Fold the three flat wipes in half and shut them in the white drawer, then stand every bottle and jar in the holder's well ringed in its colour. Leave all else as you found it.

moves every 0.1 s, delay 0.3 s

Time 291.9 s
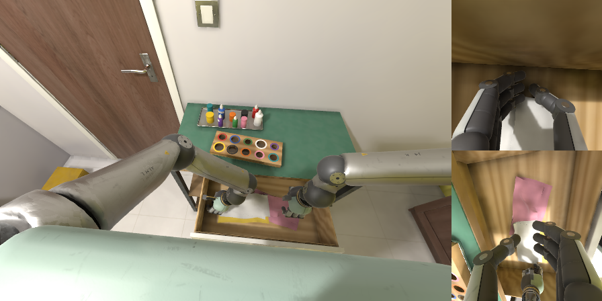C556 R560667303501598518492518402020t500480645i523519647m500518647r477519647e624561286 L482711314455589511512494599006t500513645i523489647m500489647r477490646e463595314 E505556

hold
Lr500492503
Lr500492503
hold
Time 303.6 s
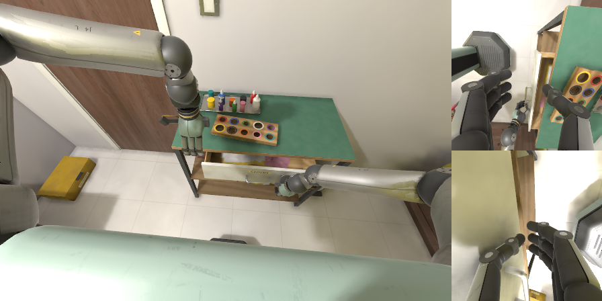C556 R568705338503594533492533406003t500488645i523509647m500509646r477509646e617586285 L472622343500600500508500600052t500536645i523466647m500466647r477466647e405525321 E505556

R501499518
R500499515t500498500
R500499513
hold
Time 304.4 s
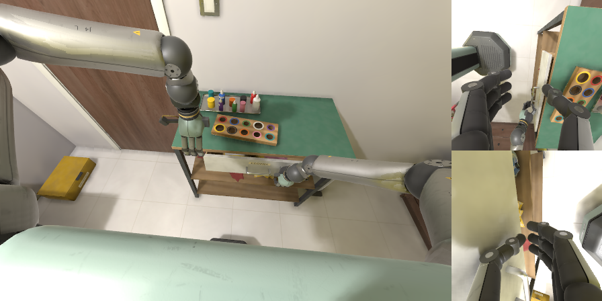C556 R569705349503594534492535407002t500489645i523509647m500509646r477509646e613587289 L472622343500600500508500600052t500536645i523466647m500466647r477466647e405525321 E505556

R500499509
R500499511t500497501
R500499512500500500500
R500499513
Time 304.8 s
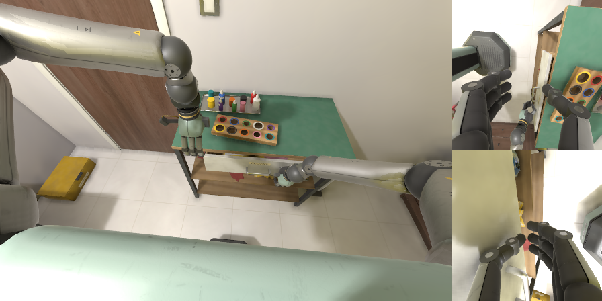C556 R569705349503594535492535407002t500489645i523509647m500509646r477509646e613587289 L472622343500600500508500600052t500536645i523466647m500466647r477466647e405525321 E505556

R500499513500500499500
R500499513500500499500t500498501
R500499512500500500500
R500498511
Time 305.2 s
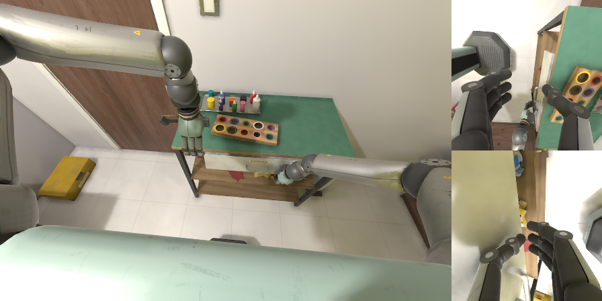C556 R570705353503593536492537407003t500489645i523509647m500509646r477509646e611587290 L472622343500600500508500600052t500536645i523466647m500466647r477466647e405525321 E505556

R500499509
hold
hold
Rt500498500
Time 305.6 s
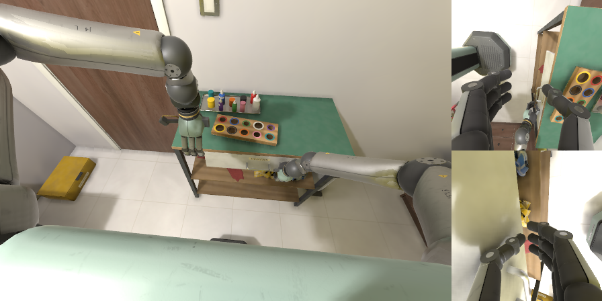C556 R570705357503593538492538408002t500489645i523509647m500509646r477509646e610587291 L472622343500600500508500600052t500536645i523466647m500466647r477466647e405525321 E505556

hold
R499499504
R500499506t500497500
R500499508
hold
R499499505499500500500
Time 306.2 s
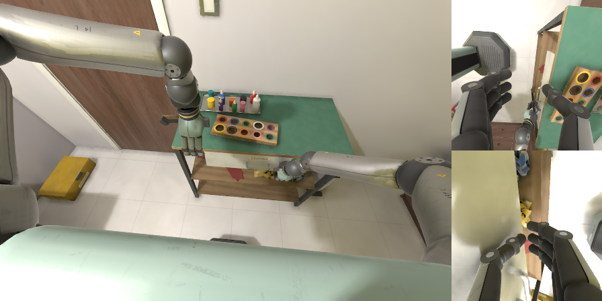C556 R570705357503593538492538408002t500490645i523509647m500509646r477509646e610588291 L472622343500600500508500600052t500536645i523466647m500466647r477466647e405525321 E505556

hold
R499498503
hold
R499498505t500496500
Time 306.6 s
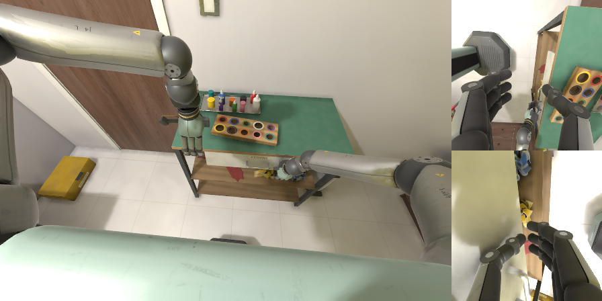C556 R570706359503592538492538408002t500489645i523509647m500509646r477509646e609588292 L472622342500600500508500600052t500536645i523466647m500466647r477466647e405525321 E505556

R500498507
R500498507t500496501
hold
R499498506
hold
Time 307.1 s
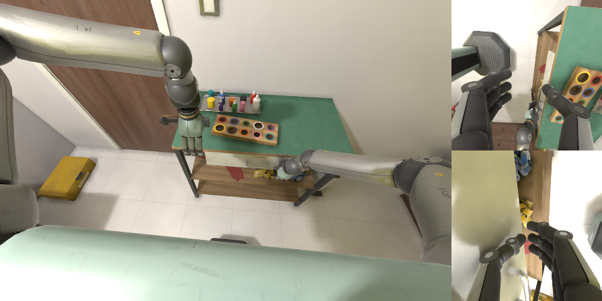C556 R570706359503592538492538408002t500489645i523509647m500509646r477509646e609588292 L472622343500600500508500600052t500536645i523466647m500466647r477466647e405525321 E505556

R499498505499500500500t500496501
R499497501
R498496496498500500500
R498495489
R498496483498500500500
R498496481498500500500t500502500
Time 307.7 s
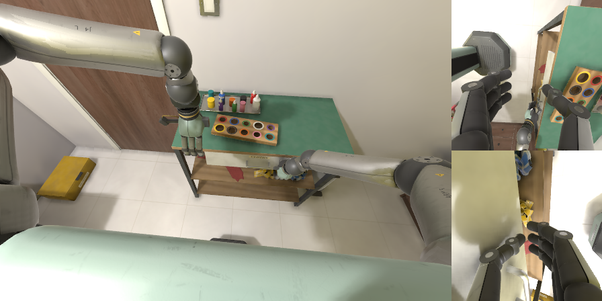C556 R570705358503593538492538408004t500487645i523509647m500509646r477509646e609587291 L472622342500600500508500600052t500536645i523466647m500466647r477466647e405525320 E505556

R497495481498500500500
R497494481498500500500
R498493482497500500500t500499499i500502500m500502500r500502500
R497491483497500500500t500496499i500505499m500505500r500505500e505493499
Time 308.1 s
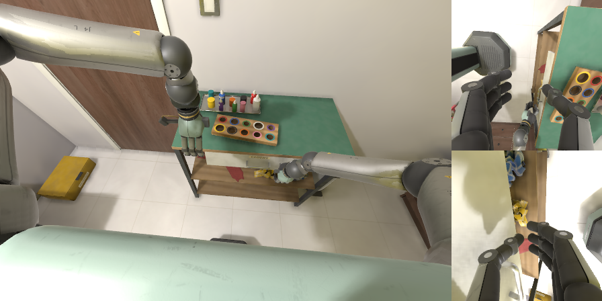C556 R569703351503593535492536407004t500487645i523509647m500509646r477509646e613586289 L472622342500600500508500600052t500536645i523466647m500466647r477466647e405525320 E505556

R496487483497500500500t500499499i500502499m500502500r500502500e505491500
R495482483496500500500t500497500i500504500m500504500r500504500
R494477483496500500500m500502500
R494474483495500501500t500494500i500506500m500505500r500506500
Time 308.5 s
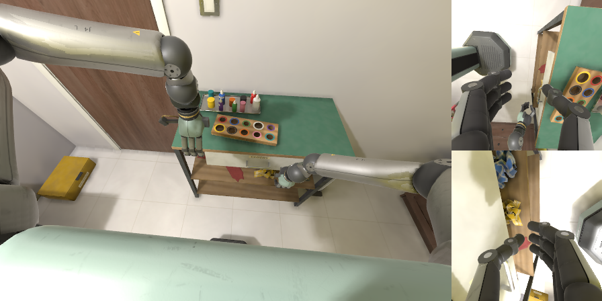C556 R568700343503595532492532406009t500486645i523512646m500512646r477512646e616583287 L472622342500600500508500600052t500536645i523466647m500466647r477466647e405525320 E505556

R493471484495500501500t500498500i500502500m500502500r500502500
R494469484494500500500t500495500i500504500m500504500r500504500
R493468486494500500500t500498500i500502500m500502500r500502500
R494469487495500500500t500495500i500505500m500505500r500505500
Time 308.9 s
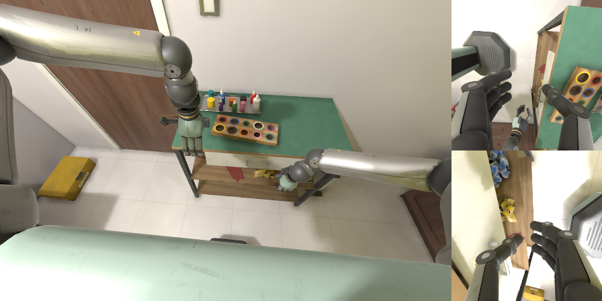C556 R566690337502597526492526404015t500483645i523516646m500515646r477516646e618580287 L472622342500600500508500600052t500536645i523466647m500466647r477466647e405525320 E505556

R494470488495500500500t500498500i500502500m500502500r500502500
R494470489495500500500t500495500i500504500m500505500r500504500e500484507
R494470490495500501500t500498500i500502500m500502500r500502500
R494468491495500501500t500495500i500505500m500505500r500505500
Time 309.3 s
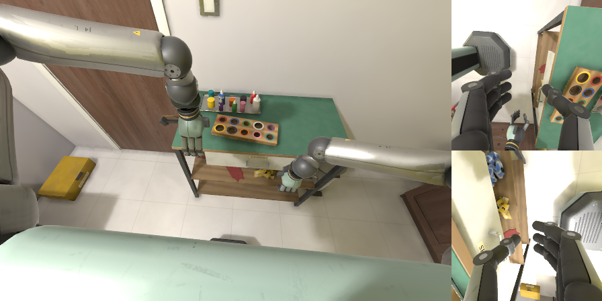C556 R563675330502598518492518402023t500479645i523520646m500520646r477520646e621572287 L472622342500600500508500600052t500536645i523466647m500466647r477466647e405525320 E505556

R494466491495500500500t500498500i500502500m500502500r500502500
R494464492495500500500t500495500i500505500m500504500r500504500e497474510
R494465492495500500500t500498500i500502500m500502500r500501500e495467512
R494466492495500500500t500495500i500505500m500505500r500505500e493463512
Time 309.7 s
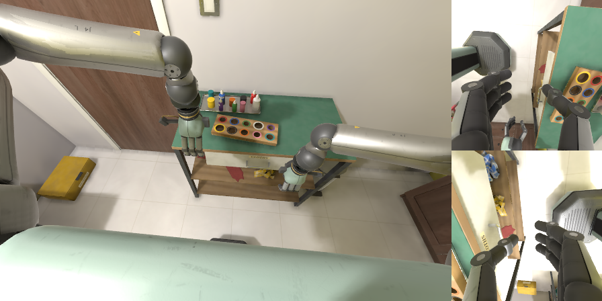C556 R560661326501599511492511401030t500475645i523523646m500523646r477524646e621565289 L472622342500600500508500600052t500536645i523466647m500466647r477466647e405525320 E505556

R495468493495500500500t500498500i500501500m500502500r500502500e494463509 Le501501501
R496470494496500500500t500495500i500504500m500504500r500505500e494466506
R496474494496500500500t500498500i500501500m500501500r500501500e493471505
R496479495497500500500t500495500i500505500m500504500r500504500e495476503
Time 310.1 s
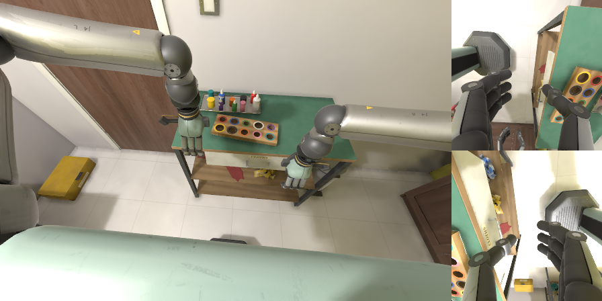C556 R558648323501600505492505400037t500472645i523527646m500527647r477526646e620553292 L472622342500600500508500600052t500536645i523466647m500466647r477466647e405525320 E505556

R497484496498500500500t500493500i500507500m500507500r500507500e495480502
R498490498t500490500i500510500m500510500r500510500e498487501
R499497499t500488500i500511500m500512500r500512500e499496501
Rt500488500i500512500m500512500r500512500
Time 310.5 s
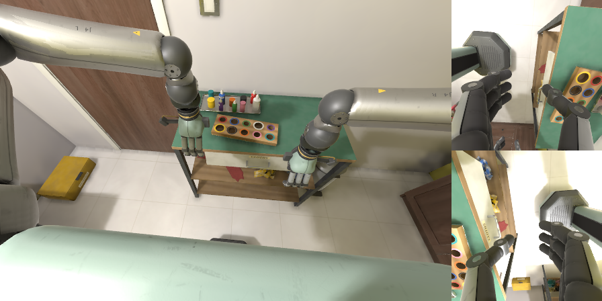C556 R557637321501600500491500400046t500467645i523531646m500531647r477531646e618538294 L472622342500600500508500600052t500536645i523466647m500466647r477466647e405525320 E505556

Rt500487500i500512500m500512500r500512500
Rt500487500i500512500m500512500r500512500
Rt500487500i500512500m500512500r500512500
Rt500487500i500512500m500512500r500512500 B501499500
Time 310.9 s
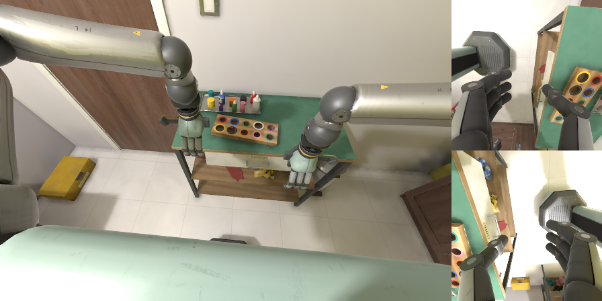C556 R557637321500600500491500400069t500456645i523543647m500543647r477543647e617537294 L472622342500600500508500600052t500536645i523466647m500466647r477466647e405526320 E505556

Rt500490500i500509500m500509500r500509500 B507495500
B515489500
B524482500
B532476500
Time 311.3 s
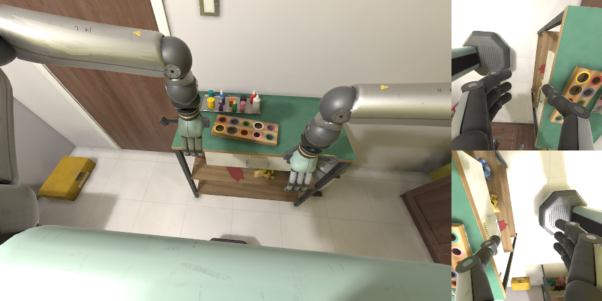C556 R557637321501600500491500400100t500441645i523558647m500559647r477559647e618537295 L472622343501600500508500600052t500536645i523466647m500466647r477466647e406526321 E505556

B539471500
B545467500
B548465501
B550463501
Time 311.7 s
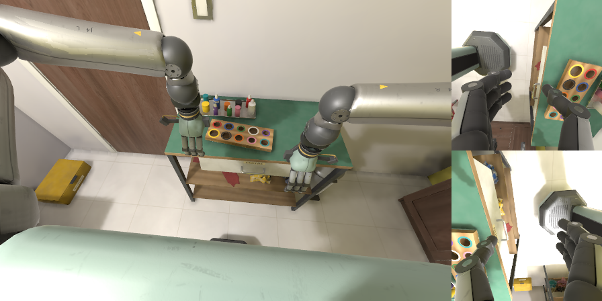C556 R557637321501600500491500400104t500438645i523560647m500560647r477560647e616537293 L472623343501600500508500600052t500536645i523466647m500466647r477466647e404526319 E505556

B553461500
B553461500
B550463500
B547466500
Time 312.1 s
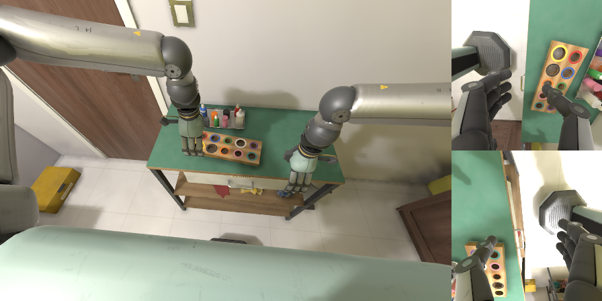C556 R557637321501600500492500400105t500438645i523560647m500560647r477560647e615537291 L472622342501600500508500600052t500536645i523466647m500466647r477466647e403526318 E505556

R498498497500500500500 B544468501
R498498498 B537473501
B531477500
B523483500
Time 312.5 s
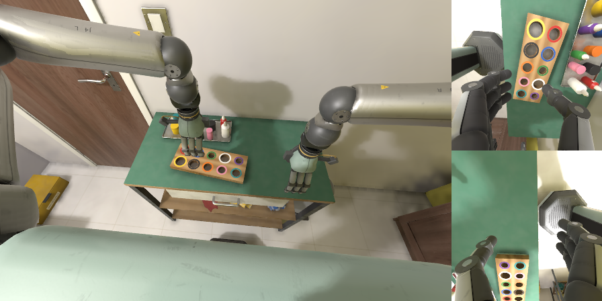C556 R556637320500600499491499400105t500438645i523560647m500560647r477560647e617537293 L472622342500600500508500600052t500536645i523466647m500466647r477466647e404525320 E505556

B516488500
hold
hold
hold
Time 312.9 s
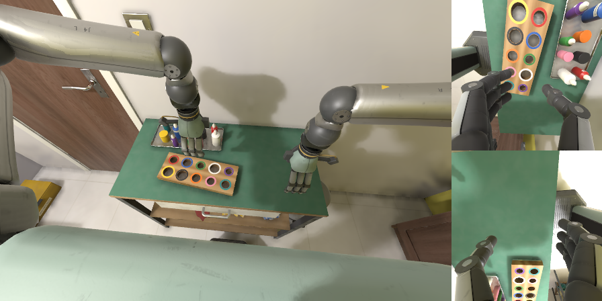C556 R556637320500600499491499400105t500438645i523560647m500560647r477560647e617537293 L472622342500600500508500600052t500536645i523466647m500466647r477466647e404525319 E505556

hold
hold
hold
hold
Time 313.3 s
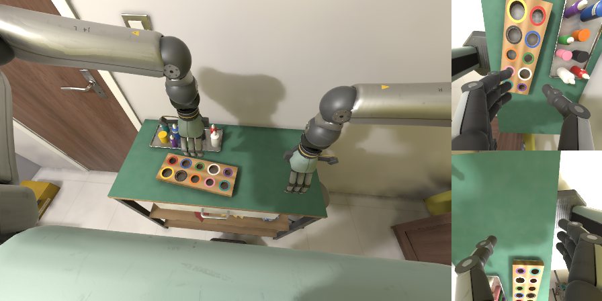C556 R557637321500600500492500400105t500438645i523560647m500560647r477560647e618537294 L472622342501600500508500600052t500536645i523466647m500466647r477466647e405526321 E505556

hold
hold
hold
L491501506500504500500t500499500i500501500m500501500r500501500
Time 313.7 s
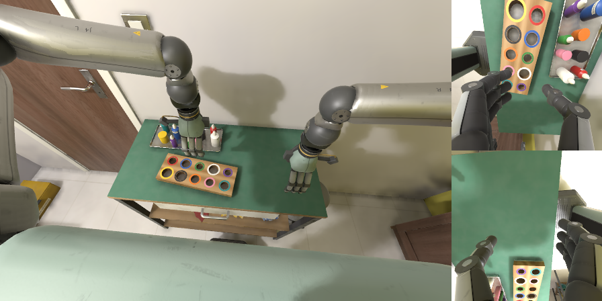C556 R556637321500600499491499400105t500438645i523560647m500560647r477560647e617537294 L472623342500600500508500600052t500536645i523466647m500466647r477466647e405526320 E505556

L481503514500508500500t500498500i500502500m500502500r500502500
L474504520500511500500t500497500
L470504523501513500500t500494499i500504499m500503499r500503499
L468504525501515500500t500497500i500502500m500502500r500502500
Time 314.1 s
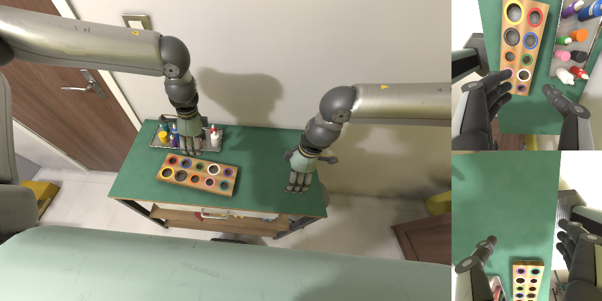C556 R556637321500600499491499400105t500438645i523560647m500560647r477560647e617537294 L468623345500600500514500599051t500535645i523467647m500466647r477467647e402526320 E505556

L466505526501515500500t500497500i500502500m500502500r500502500
L467506525501515500500t500499500
L469506525501514500500t500498500i500503500m500503500r500503500e497500498
L473507522501512501500t500497500i500502500m500502500r500502500
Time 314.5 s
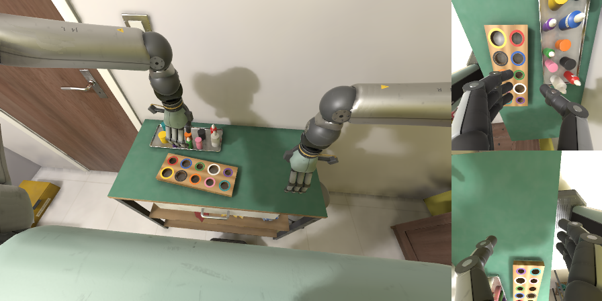C556 R557637321500600499491499400105t500438645i523560647m500560647r477560647e618537294 L457625355501600500532500595045t500532645i523469647m500469646r477469646e398527317 E505556

L478506518501510501500t500499500m500501500r500501500
L482509515500509500500t500498500i500501500m500501500r500501500
L485511513500507500500t500500501m500501500r500501500
L487513511501506500500t500500501
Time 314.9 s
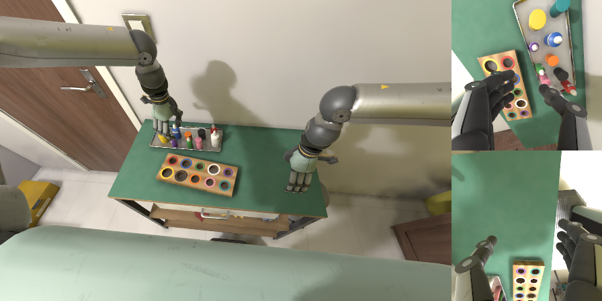C556 R557637321500600499491499400105t500438645i523560647m500560647r477560647e618537294 L443628366500600500552500586041t500530645i523471647m500471646r477471647e395528316 E505556

L489514511501505500500t500501500
L490514509500505501500t500500499
L492513508501504500500e502516505
L493511506501503500500e501515504
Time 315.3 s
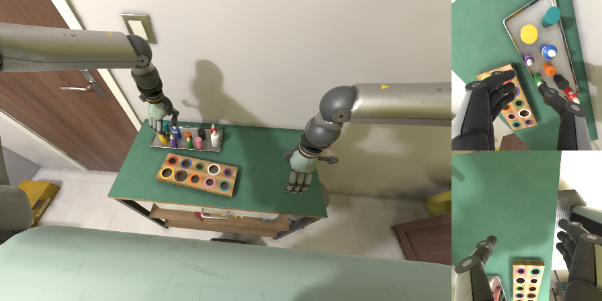C556 R557637321500600499491499400105t500438645i523560647m500560647r477560647e618537294 L437634372500600500560500580040t500530646i523472647m500472646r477472647e395531317 E505556

L493509504500502500500e502509503
L497504502
hold
hold
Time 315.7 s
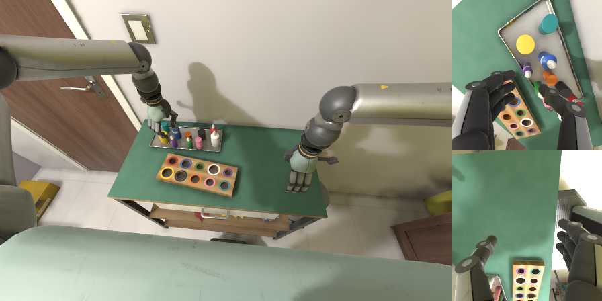C556 R557637321500600499491499400105t500438645i523560647m500560647r477560647e618537294 L433640375500600500564500577040t500529645i523472647m500472646r477472647e396536318 E505556

hold
hold
hold
hold
L501499499
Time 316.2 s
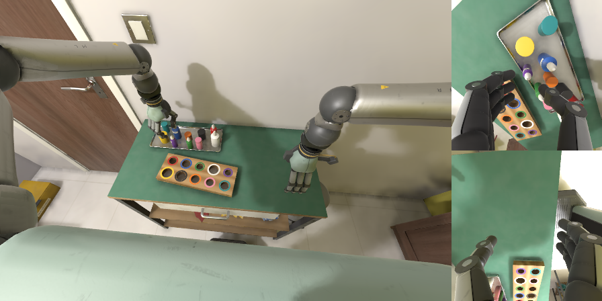C556 R557637321500600499491499400105t500438645i523560647m500560647r477560647e618537294 L433640376500600500564500577040t500529645i523472647m500472646r477472647e396536318 E505556

hold
L501499498
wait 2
L501507499
L502515500
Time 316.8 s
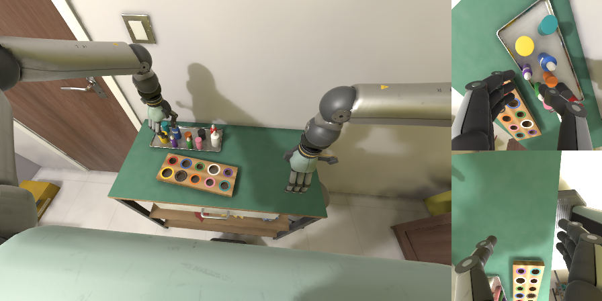C556 R557637321500600499491499400105t500438645i523560647m500560647r477560647e618537294 L434640375500600500564500577040t500529645i523472647m500472646r477472647e396536318 E505556

L501519500
L501519500
L501518499
L501516498
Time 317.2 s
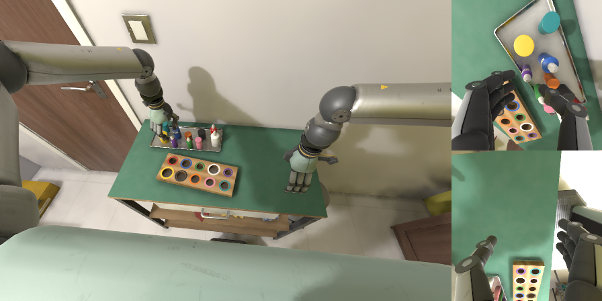C556 R557637321500600499491499400105t500438645i523560647m500560647r477560647e618537294 L434645376500600500564500577040t500529645i523472647m500472646r477472647e397538319 E505556

L500515498
L500515499
L500513499
L500512499
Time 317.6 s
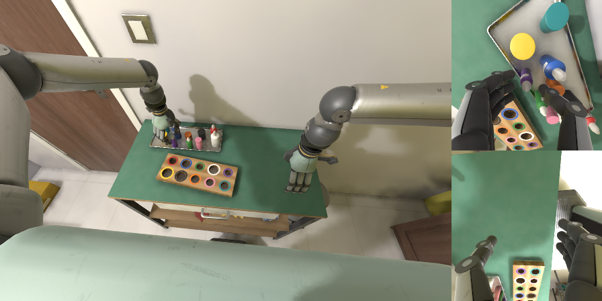C556 R557637321500600499491499400105t500438645i523560647m500560647r477560647e618537294 L435653376500600499564500577040t500529645i523472647m500472646r477472647e398543321 E505556

L500509499
L500506499
L500503499
hold
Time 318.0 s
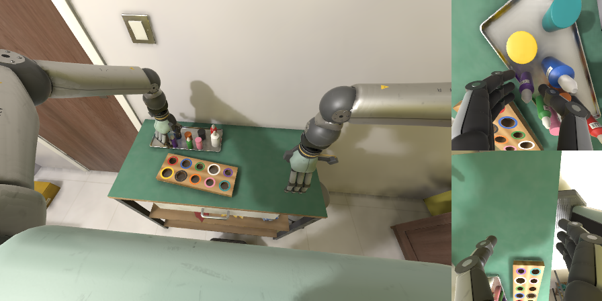C556 R557637321500600499491499400105t500438645i523560647m500560647r477560647e618537294 L435659376500600500564500577040t500529645i523472647m500472646r477472647e400547321 E505556

hold
Lt500499500i500502500m500501500r500502500
Lt500496500i500505500m500505500r500505500
Li500505500
Lt500496500i500505500m500505500r500505500
Lt500496500i500505500m500505500r500505500
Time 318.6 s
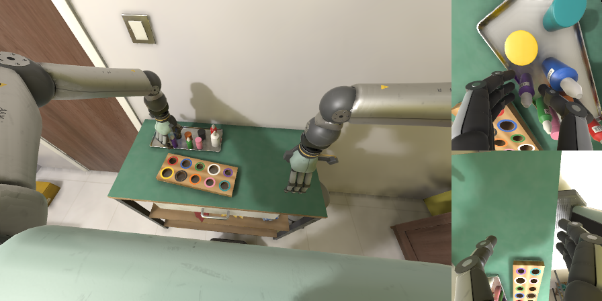C556 R557637321500600499491499400105t500438645i523560647m500560647r477560647e618537294 L435660376500600500564500577039t500529645i523473647m500472646r477473647e400548322 E505556

Lt500496500i500505500m500505500r500505500
Lt500496500i500505500m500505500r500505500
Lt500496500i500505500m500505500r500505500
Lt500496500i500505500m500505500r500505500
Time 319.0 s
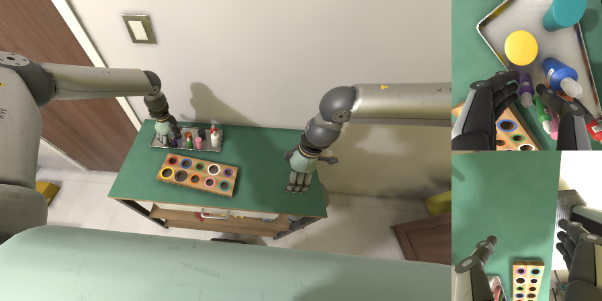C556 R557637321500600499491499400105t500438645i523560647m500560647r477560647e618537294 L435660376500600500564500577027t500524644i523480647m500479646r477479647e400548322 E505556

Lt500501500i500505500m500499500r500505500
Li500505500m500499500r500505500
Li500505500r500505500
Li500505500r500505500
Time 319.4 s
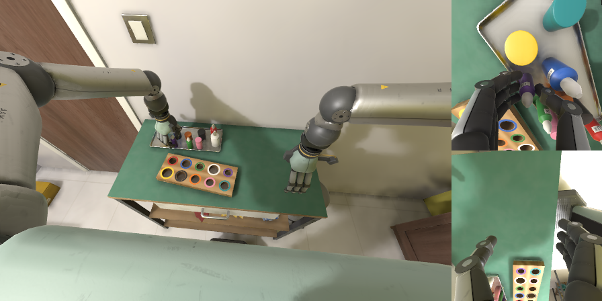C556 R557637321500600499491499400105t500438645i523560647m500560647r477560647e618537294 L435660376500600500564500577023t500522645i523485647m500481647r477485647e400548322 E505556

Li500505500r500505500
Li500506500r500505500
Li500505500r500505500
Lt500497499i500501499m500503499r500501499
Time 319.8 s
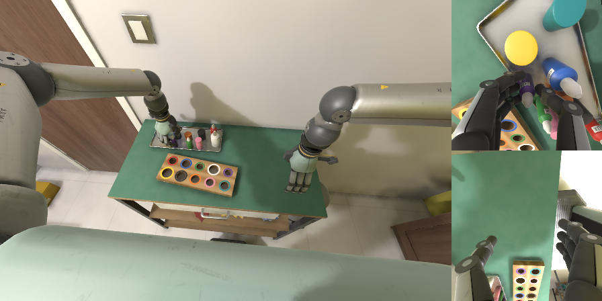C556 R557637321500600499491499400105t500438645i523560647m500560647r477560647e618537294 L434660376500600500564500577025t500523645i523490647m500480647r477490647e400548322 E505556

Lt500499501i500502500r500501500
Lt500496500m500506500r500502500
Lt500499500i500501500m500501500r500501500
Lt500495498i500502499m500502499r500502499
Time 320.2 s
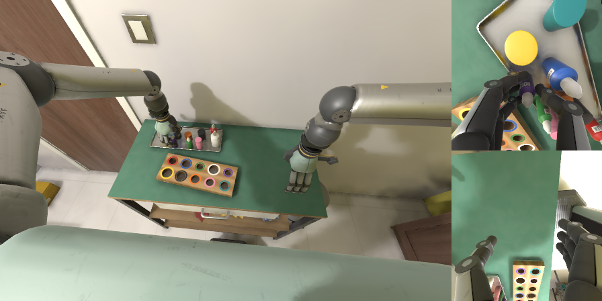C556 R557637321500600499491499400105t500438645i523560647m500560647r477560647e618537294 L435660376500600500564500577024t500523645i523495646m500481647r477494646e400548322 E505556

Lt500495498i500503498m500503498r500502499
Lt500494498i500503499m500505498r500503499
Lm500506498
hold
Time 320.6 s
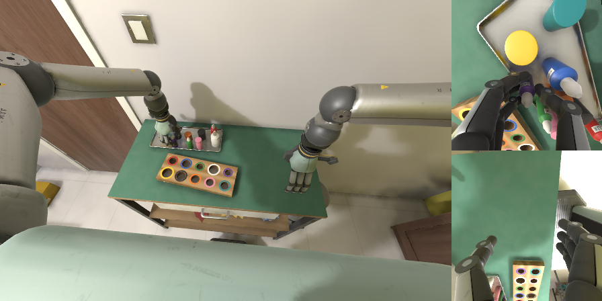C556 R557637321500600499491499400105t500438645i523560647m500560647r477560647e618537294 L435660376500600500564500577023t500521645i523496646m500481647r477496646e400548322 E505556

hold
Lt500498499m500503499
Lt500501500m500501500r500499500
Li500499500m500499500
Lt500501500i500498500r500498500
Lt500501500m500499500r500498500
Lt500502500i500497500m500498500r500498500
